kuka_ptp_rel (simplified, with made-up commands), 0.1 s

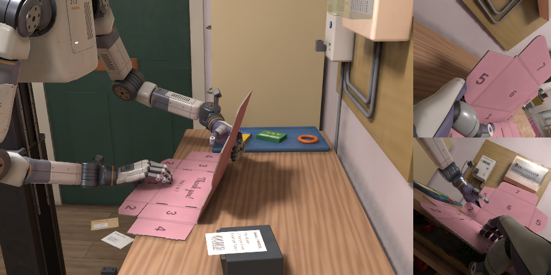R joints -21 8 -56 83 -117 -44 124, 291 73 760, 64 28 -71, 71 11 69, 59, tips 15 10 124, 21 83 125, 4 85 126, -13 82 121, -28 86 110. L joints 7 30 -22 79 114 -50 -2, 485 123 870, -21 -96 -16, -96 18 22, 54, tips 15 -12 124, 21 -81 125, 4 -81 125, -13 -82 122, -28 -84 109. Torso joints 796. Base. Camera 565 -1085 1331, -10 94 -34, 99 10 -2

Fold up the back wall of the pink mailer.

R: PTP_REL {A1 0.22, A2 0.14, A3 0.12, A4 -0.09, A5 0.63, A6 0.95, A7 -0.09}
R: GRIP(45.5)
R: SET_middle({middle_x 0.5, middle_y -1.5, middle_z 0.3})
R: SET_ring({ring_x 0.0, ring_y 1.1, ring_z 0.0})
L: PTP_REL {A1 -1.62, A2 -0.28, A3 0.86, A4 0.90, A5 0.06, A6 0.72, A7 -2.04}
L: GRIP(52.8)
L: SET_thumb({thumb_x -0.1, thumb_y -1.3, thumb_z 0.0})
